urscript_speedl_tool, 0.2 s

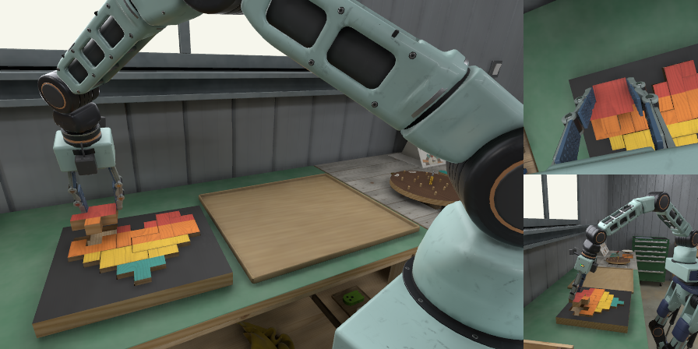R -359 329 617, -13 94 32, 92 0 39, 58. Camera 438, 1 37 93, 100 -3 0

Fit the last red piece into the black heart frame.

speedl(in_tool([-0.020, -0.033, 0.055, 0.03, 0.01, -0.07]), a=5)
rq_move(166)
